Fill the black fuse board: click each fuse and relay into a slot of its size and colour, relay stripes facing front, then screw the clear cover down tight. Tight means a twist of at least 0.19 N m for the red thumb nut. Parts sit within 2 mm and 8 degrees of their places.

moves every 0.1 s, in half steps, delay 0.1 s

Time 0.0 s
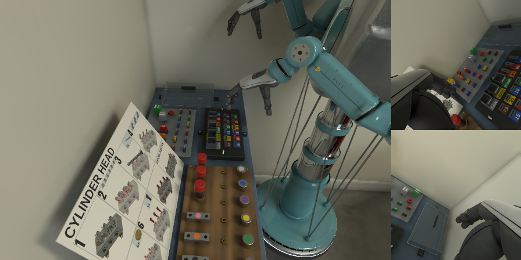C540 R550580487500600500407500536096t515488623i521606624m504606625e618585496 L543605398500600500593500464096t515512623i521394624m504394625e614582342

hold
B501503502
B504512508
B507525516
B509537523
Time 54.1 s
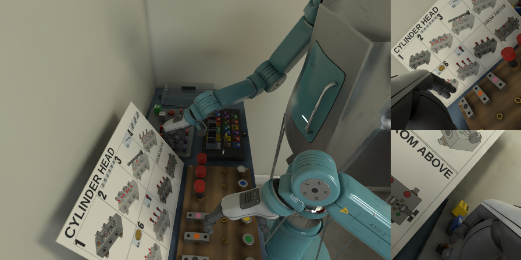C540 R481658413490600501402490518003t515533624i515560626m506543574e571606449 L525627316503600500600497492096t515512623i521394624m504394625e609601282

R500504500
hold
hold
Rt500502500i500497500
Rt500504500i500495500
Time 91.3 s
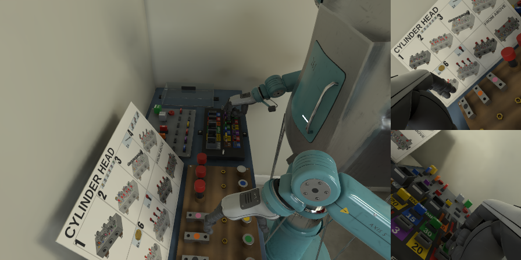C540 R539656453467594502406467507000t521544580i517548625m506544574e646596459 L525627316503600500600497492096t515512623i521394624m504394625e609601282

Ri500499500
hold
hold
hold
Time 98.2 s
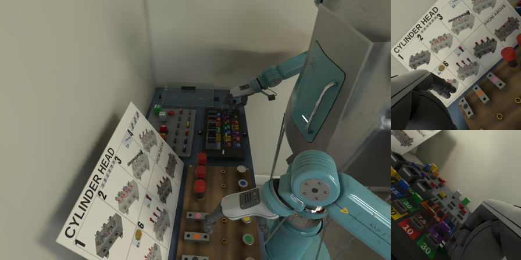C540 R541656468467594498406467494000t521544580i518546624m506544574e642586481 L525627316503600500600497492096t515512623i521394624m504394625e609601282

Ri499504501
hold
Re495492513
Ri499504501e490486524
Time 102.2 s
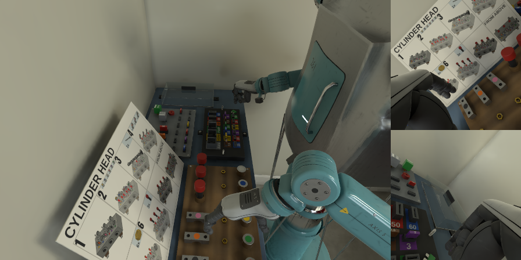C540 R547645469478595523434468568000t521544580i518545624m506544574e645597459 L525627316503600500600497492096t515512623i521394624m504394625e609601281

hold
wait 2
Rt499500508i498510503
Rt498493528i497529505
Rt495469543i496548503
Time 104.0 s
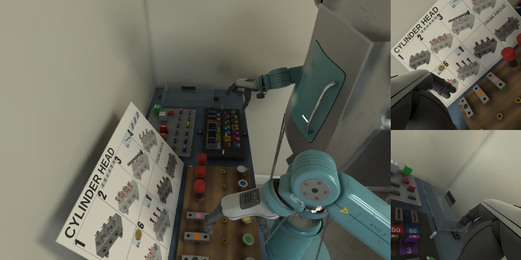C540 R546645470472595510435473571051t515502624i515593626m506544574e648592463 L525627316503600500600497492096t515512623i521394624m504394625e609601282

R499506503469494514500t501511484i501490484
R499508503467494515500t500509488i501490488
R499508503467494515500t501511494i501490492
R501508504467494515500t501510497i501490497
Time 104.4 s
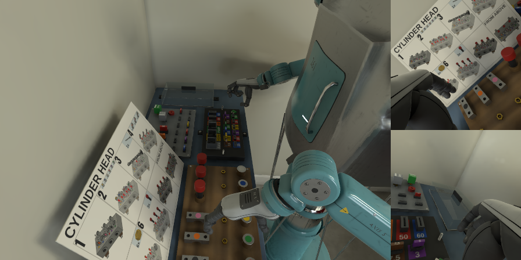C540 R546646469463592489434482573031t516515609i516579610m506544574e650588469 L525627316503600500600497492096t515512623i521394624m504394625e609601282

R501508504467494515500t501505499i501494499
R499508503467494515500i501495500
R499510503469494514500i501496500
R498512504471496515500i500497500
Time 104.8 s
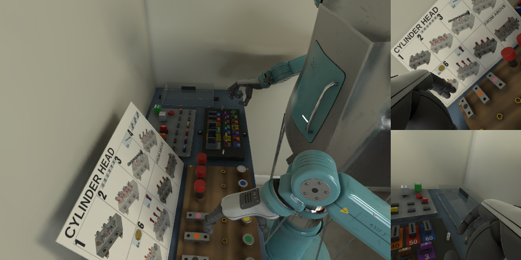C540 R545647469454582466432492573018t517523606i517570608m506544574e651582474 L525627316503600500600497492096t515512623i521394624m504394625e609601282

R499524503478496510500t500503500
R498534501487498506500t500504500
R497532499t500501500i500498500m500500499
R499524498498500501500t500501499i500497499m500500497
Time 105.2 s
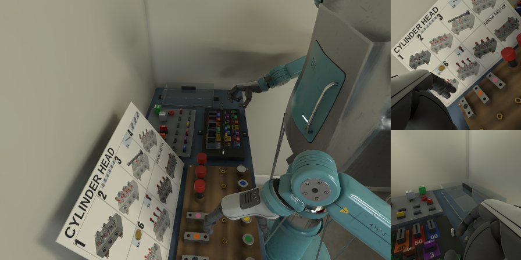C540 R545653469449571452431499572014t517526606i517567608m506544574e649584475 L525627316503600500600497492096t515512623i521394624m504394625e609601282

R502514499t500499500i500499500m501500500
Rt500502499i500499499m500500499
Rt501502500i500501500m500500502
hold
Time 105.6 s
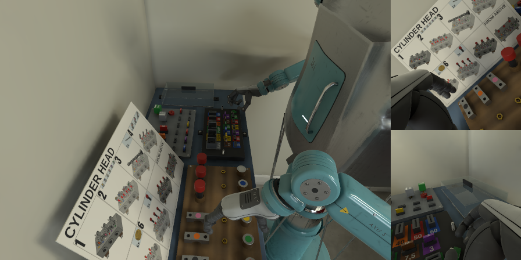C540 R545655469448571451431499572013t517526606i518565607m506543573e648585474 L525627316503600500600497492096t515512623i521394624m504394625e609601282

hold
R498504501
R498510501
R500512500
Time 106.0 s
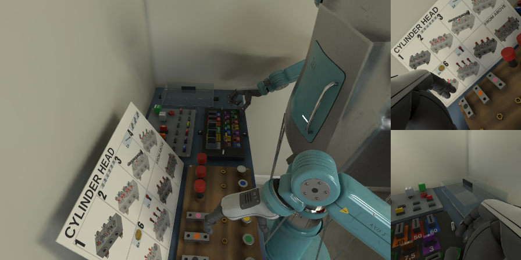C540 R545656469449571451431499572012t518528606i518566607m506543574e648585474 L525627316503600500600497492096t515512623i521394624m504394625e609601282

R502512499
R502512499
R500512500
R500512500
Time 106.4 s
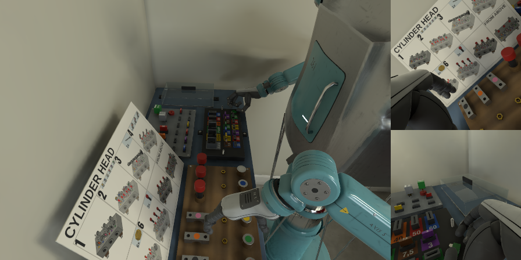C540 R545658469449571451431499572012t518528606i518566607m506543574e647587473 L525627316503600500600497492096t515512623i521394624m504394625e609601282

R500512500
R500510500
R500510500
R500508500
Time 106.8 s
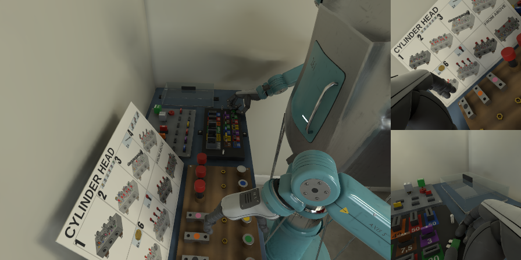C540 R545660469449571451431499572012t518528606i518566607m506543574e647588472 L525627316503600500600497492096t515512623i521394624m504394625e609601282

R500500500
Rt499500501
Ri500501501
Ri499501501
Rt499499500
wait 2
R500502500501500502500
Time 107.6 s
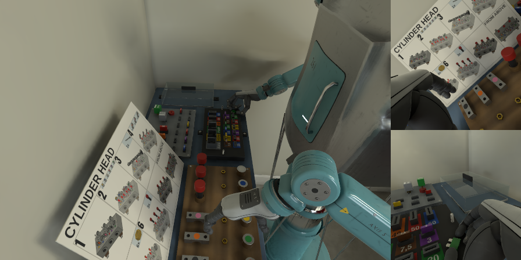C540 R545661469449571451431499572013t517527606i517567608m506543574e646588472 L525627316503600500600497492096t515512623i521394624m504394625e609601282

R500506500505500504500
R500506500505500504500
hold
Rt498500501i500500499
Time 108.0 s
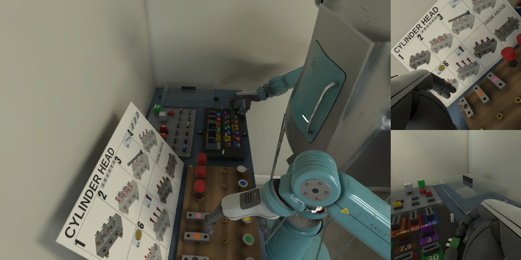C540 R545661469447571453431496572013t518527606i517567608m506543574e647590470 L525627316503600500600497492096t515512623i521394624m504394625e609601282

hold
Ri500499499
Rt499504501i501496501
hold
Rt499504500i500496500
Ri500495500
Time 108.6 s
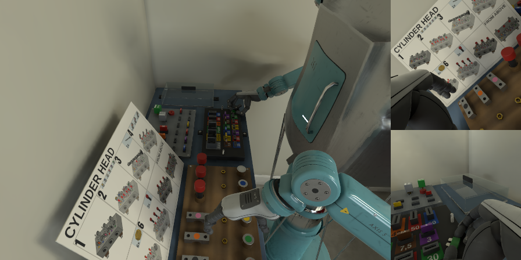C540 R545661469447571453431496572008t519530606i518563608m506543574e647589470 L525627316503600500600497492096t515512623i521394624m504394625e609601282

Rt498502500i500495500
Rt498500501i500499500
Rt498500500i500499499m500500499
Rt499502499i501497498m500500497
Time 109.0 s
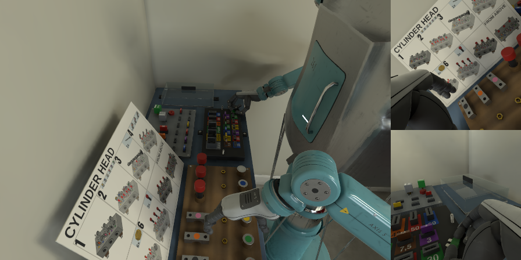C540 R545661469447571453431496572006t519531606i518561608m506543574e647590470 L525627316503600500600497492096t515512623i521394624m504394625e609601282

hold
Rt499503499i501495498m500500497
R500502500m500500497
R500496500m500500497
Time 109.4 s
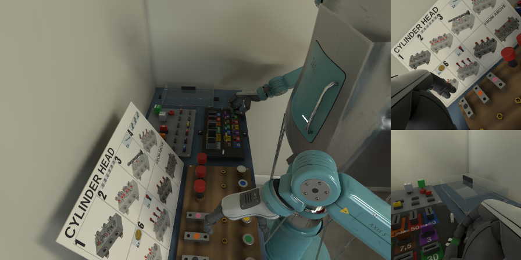C540 R545661469447571453431496572006t519531606i518561608m506544570e647590470 L525627316503600500600497492096t515512623i521394624m504394625e609601282

R500490500m500500497
R500486500i500496499m500500497
R500488500t499501499i500497499m500500497
Rm500501499
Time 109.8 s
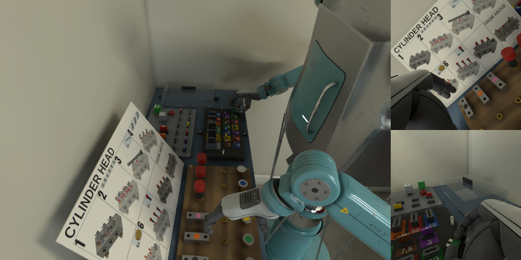C540 R545659469447571453431496572006t518531607i518561608m506544567e648589470 L525627316503600500600497492096t515512623i521394624m504394625e609601282

hold
Rm500500502
hold
R498492501
R497480499
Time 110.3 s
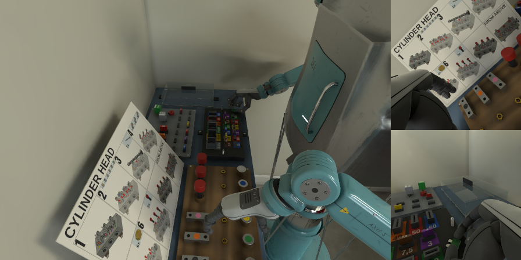C540 R545659469447571453431496572006t518531607i518561608m506544567e648588470 L525627316503600500600497492096t515512623i521394624m504394625e609601282

R491474497503496501500
R481476494507490500500
R473482492512480497500
R471490493518468495500
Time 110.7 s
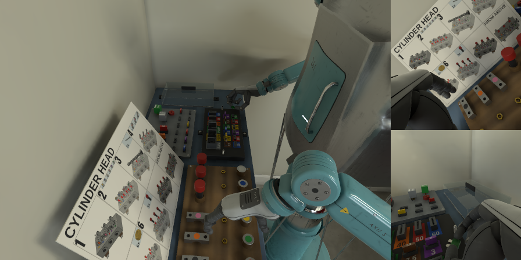C540 R542654468450573453427493568006t518531607i518561608m506544568e646585477 L525627316503600500600497492096t515512623i521394624m504394625e609601282

R470494492523462494500
R465498488523462494500
R459498487523462494500
R459498487523464494500
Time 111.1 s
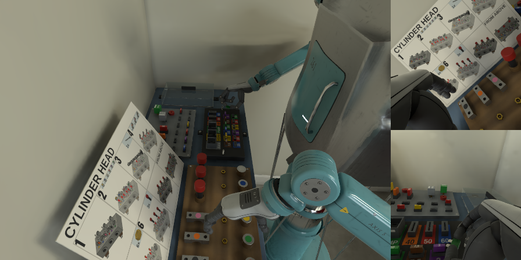C540 R535653466466582454411488544006t518531607i518561608m506544568e632580494 L525627316503600500600497492096t515512623i521394624m504394625e609601282

R459498487524464496500
R459498487524462496500
R459496487523462494500t501502499
R460496488524462493500
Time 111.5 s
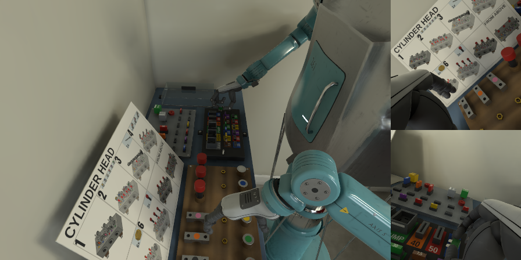C540 R527653463480590462402485516006t518531607i518561608m506544568e612573505 L525627316503600500600497492096t515512623i521394624m504394625e609601282

R463498489524464493500
R465498488523464494500t500504498i501496498m500500499
R464498486520464494500i501495498m500501498
R463498484521464495500m500500497
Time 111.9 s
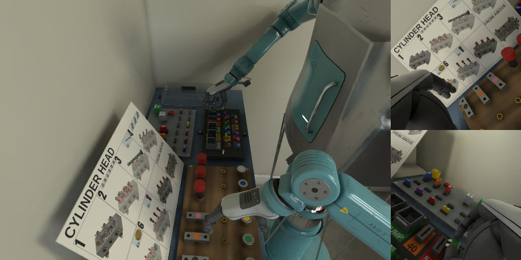C540 R521653461492596473401489491006t519531607i518561608m506544568e598568508 L525627316503600500600497492096t515512623i521394624m504394625e609601282

R461498483522464497500m500501498
R463498484521462502500t500503499i500496499m500500499
R464498486518462509500t500502499i500497499m500500501
R464500483517462515500m500499502
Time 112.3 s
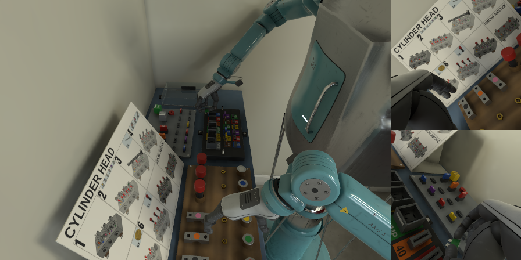C540 R512653458498599489409494460006t519531607i518561609m506544565e581563507 L525627316503600500600497492096t515512623i521394624m504394625e609601282

R465500485515462519500
R465500485514462520500
R465500485514462520500
R467500487515462519500
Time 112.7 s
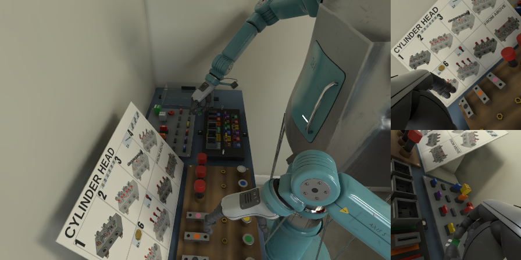C540 R505653456488599497422489438006t519531607i518561609m506544567e574562505 L525627316503600500600497492096t515512623i521394624m504394625e609601282

R465500488515462519500
R465500488515464519500
R468500488514464520500
R469502487514462520500
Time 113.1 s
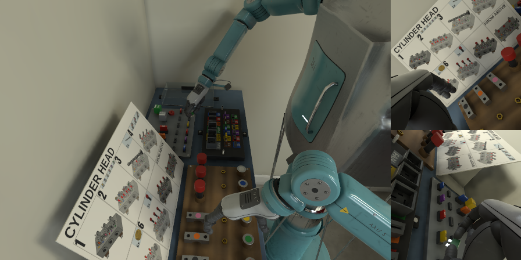C540 R496653453472596504447488416006t519531607i518561609m506544567e560556499 L525627316503600500600497492096t515512623i521394624m504394625e609601282

R468502488515462519500
R468502488515462519500
R469502490515464519500
R475504493514464520500
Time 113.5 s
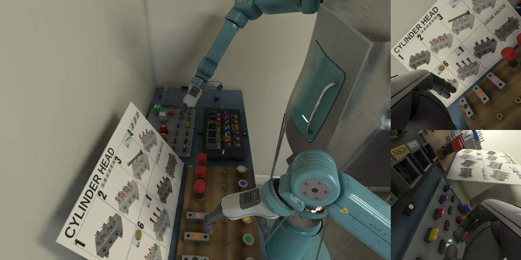C540 R488653451457590504475492404006t519531607i518561609m506544567e551554493 L525627316503600500600497492096t515512623i521394624m504394625e609601282

R478508493511468516500
R478518493508478512500e487522477
R480524492505488507500e491530480
R491526497e497526485
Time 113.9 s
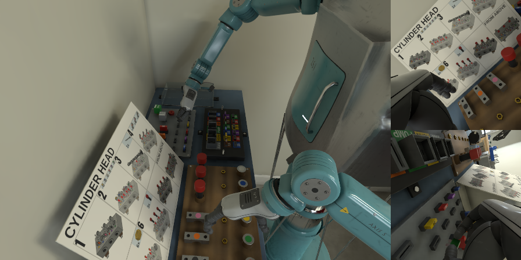C540 R483655449447585500495497400006t519531607i518561609m506544567e548558488 L525627316503600500600497492096t515512623i521394624m504394625e609601282

R497518499e499518491
R500508500
hold
hold
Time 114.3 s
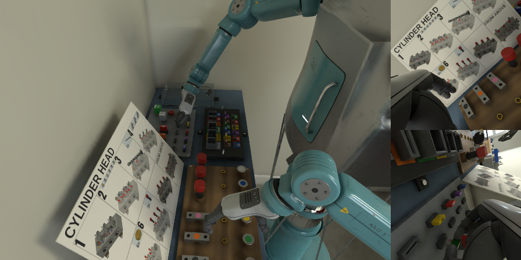C540 R482658449447585500496498400006t519531607i518561609m506544567e547561486 L525627316503600500600497492096t515512623i521394624m504394625e609601282

R500502500
R500504500
R500506500
hold
R502502499
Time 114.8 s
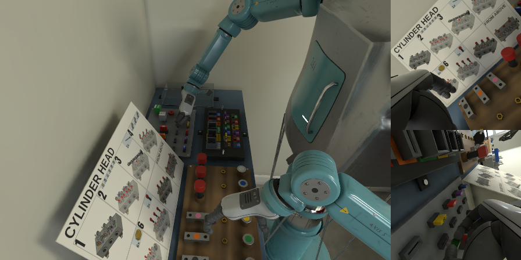C540 R482659449447585500496498400006t519531607i518561609m506544567e547561486 L525627316503600500600497492096t515512623i521394624m504394625e609601282

hold
hold
hold
R500502500
R500504500
